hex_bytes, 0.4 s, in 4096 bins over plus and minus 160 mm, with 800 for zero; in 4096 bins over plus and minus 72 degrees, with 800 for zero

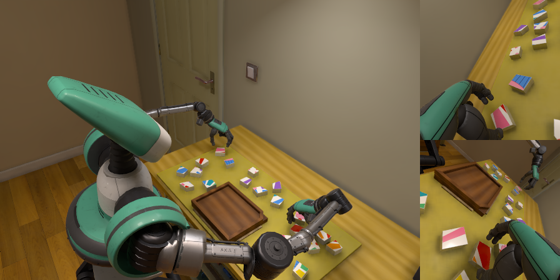R 313 887 767, 0 100 0, -61 0 79, 57, tips 15 11 124, 24 83 126, 6 83 125, -10 40 66, -21 39 59. L 39 868 1279, 1 100 0, -99 1 11, 56, tips 15 -12 124, 24 -82 125, 6 -82 125, -10 -40 66, -21 -39 60. Base. Camera 947, -1 55 83, 100 2 0

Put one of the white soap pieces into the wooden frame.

8018098E68008008008D980185A7F48007D17F48007CD7F48007FF7D87F77FF7E68008008008008008006AC800800800800800800800800800800800800800800800800800800
